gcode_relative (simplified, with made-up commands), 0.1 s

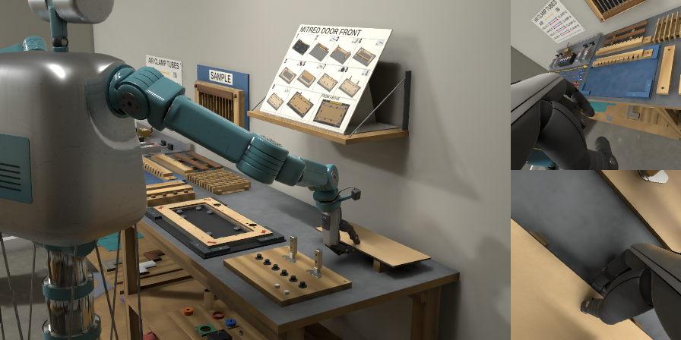R 456 -591 22, 72 -40 -57, -49 28 -82, 1, tips 15 39 124, 21 54 125, 3 55 125. L 382 382 316, 0 0 -100, -94 -35 0, 21, tips 16 -22 106, 17 -72 108, 7 -44 74. Base. Camera -1091 -1182 656, 84 48 -25, 50 -87 0

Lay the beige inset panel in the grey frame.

T1 G91 G1 X0.0 Y0.0 Z0.0 A0.0 B0.0 C0.0 S0.0
T2 G91 G1 X0.0 Y0.0 Z0.0 A0.0 B0.0 C0.0 S20.8
